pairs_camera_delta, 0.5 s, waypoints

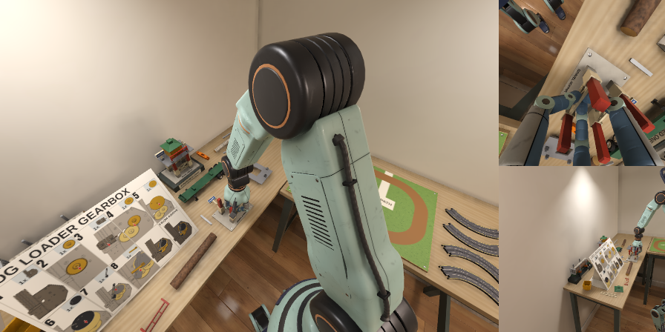R -47 162 735, -5 66 75, -81 -46 36, 0, tips 0 -10 146, 6 4 146, -5 3 145. Base. Camera 719, 0 -67 -74

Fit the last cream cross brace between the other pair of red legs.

position x=+0 y=+7 z=+7 rotation rx=+0.1 ry=+0.0 rz=+0.1 thumb thumb_x=+0 thumb_y=+5 thumb_z=-3 index index_x=-6 index_y=-4 index_z=-5 middle middle_x=+6 middle_y=-3 middle_z=-5 | base forward=+0 left=+0 turn_left=+0.0
